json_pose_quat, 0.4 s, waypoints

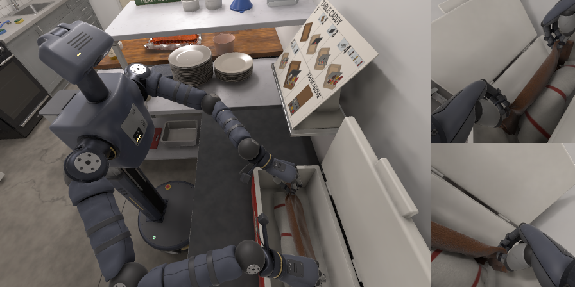R 715 -396 151, 37 -4 -93, 92 -10 37, 2, tips 15 40 124, 21 56 126, 4 57 126, -12 49 122, -28 50 109. L 695 -143 153, 35 -14 -93, -86 33 -38, 0, tips 18 -41 123, 22 -58 126, 4 -55 125, -13 -50 122, -28 -52 109. Base. Camera 521 -480 848, -14 61 -78, 99 10 -9
{"right": {"position": [0.715, -0.396, 0.151], "rotation": [0.142, 0.729, 0.657, 0.127], "gripper": 0.002, "thumb": [0.015, 0.040, 0.124], "index": [0.021, 0.056, 0.126], "middle": [0.004, 0.057, 0.126], "ring": [-0.012, 0.049, 0.122], "little": [-0.028, 0.050, 0.109]}, "left": {"position": [0.695, -0.143, 0.153], "rotation": [0.108, -0.557, 0.808, -0.161], "gripper": 0.000, "thumb": [0.018, -0.041, 0.123], "index": [0.022, -0.058, 0.126], "middle": [0.004, -0.055, 0.125], "ring": [-0.013, -0.050, 0.122], "little": [-0.028, -0.052, 0.109]}, "base": [0.000, 0.000, 0.000]}

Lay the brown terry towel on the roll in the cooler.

{"right": {"position": [0.685, -0.399, 0.126], "rotation": [0.033, 0.742, 0.669, 0.031], "gripper": 0.000, "thumb": [0.017, 0.059, 0.116], "index": [0.020, 0.041, 0.120], "middle": [0.004, 0.049, 0.123], "ring": [-0.012, 0.048, 0.122]}, "left": {"position": [0.665, -0.146, 0.128], "rotation": [0.028, -0.566, 0.823, -0.038], "thumb": [0.017, -0.057, 0.116], "index": [0.020, -0.042, 0.121], "middle": [0.004, -0.050, 0.123], "little": [-0.028, -0.051, 0.109]}}
